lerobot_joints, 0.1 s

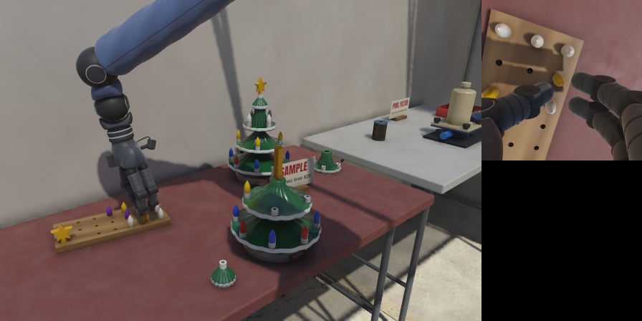R joints 86 38 -124 62 -66 18 -33, 835 -488 810, -19 0 -98, -85 50 16, 18, tips 0 -21 176, 15 20 178, -15 19 178. Torso joints 837. Base. Camera 337 239 1268, 28 -89 -37, -95 -30 0
{"j1.pos": 85.9, "j2.pos": 37.5, "j3.pos": -123.5, "j4.pos": 61.9, "j5.pos": -65.9, "j6.pos": 17.7, "j7.pos": -32.9, "grip.pos": 12, "thumb_x.pos": 0.0, "thumb_y.pos": -21.0, "thumb_z.pos": 176.1, "index_x.pos": 15.2, "index_y.pos": 19.6, "index_z.pos": 177.9, "middle_x.pos": -15.2, "middle_y.pos": 19.0, "middle_z.pos": 177.6, "t1.pos": 837.4, "forward.pos": 0.0, "left.pos": 0.0, "turn_left.pos": 0.0}

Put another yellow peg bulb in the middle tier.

{"j1.pos": 84.5, "j2.pos": 37.2, "j3.pos": -123.2, "j4.pos": 61.1, "j5.pos": -64.6, "j6.pos": 17.3, "j7.pos": -32.9, "grip.pos": 12, "thumb_x.pos": 0.0, "thumb_y.pos": -21.2, "thumb_z.pos": 176.2, "index_x.pos": 15.2, "index_y.pos": 19.7, "index_z.pos": 177.9, "middle_x.pos": -15.2, "middle_y.pos": 19.4, "middle_z.pos": 177.7, "t1.pos": 837.4, "forward.pos": 0.0, "left.pos": 0.0, "turn_left.pos": 0.0}
